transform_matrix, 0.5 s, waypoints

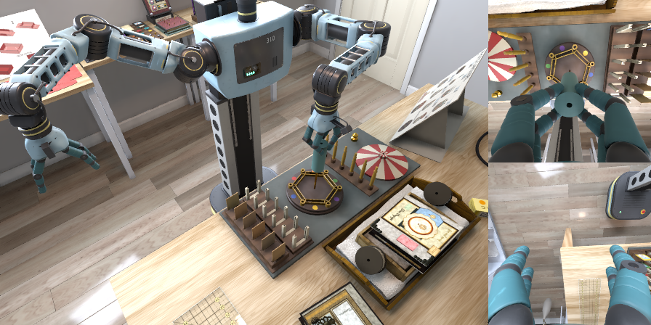R 215 -671 326, 0 0 -100, 0 100 0, 112, tips 19 -66 131, 19 66 131, -19 66 131, -19 -66 131. L 454 -26 230, 0 0 -100, 0 -100 0, 14, tips 19 14 130, 19 -16 130, -19 -14 130, -19 14 130. Base. Camera 932 -556 870, -62 34 -71, 54 84 -7
right matrix: -1.000 0.000 -0.002 0.215 0.000 1.000 0.002 -0.671 0.002 0.002 -1.000 0.326; gripper: 0.112; thumb: 0.019 -0.066 0.131; index: 0.019 0.066 0.131; middle: -0.019 0.066 0.131; ring: -0.019 -0.066 0.131
left matrix: 1.000 0.001 -0.003 0.454 0.001 -1.000 0.004 -0.026 -0.003 -0.004 -1.000 0.230; gripper: 0.014; thumb: 0.019 0.014 0.130; index: 0.019 -0.016 0.130; middle: -0.019 -0.014 0.130; ring: -0.019 0.014 0.130
base: 0.000 0.000 0.000

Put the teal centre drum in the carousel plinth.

right matrix: -1.000 0.000 -0.001 0.215 0.000 1.000 0.001 -0.671 0.001 0.001 -1.000 0.326
left matrix: 1.000 0.000 0.000 0.453 0.000 -1.000 0.001 -0.026 0.000 -0.001 -1.000 0.145; gripper: 0.000; thumb: 0.018 0.001 0.125; index: 0.021 0.006 0.120; middle: -0.017 0.005 0.121; ring: -0.017 -0.005 0.121
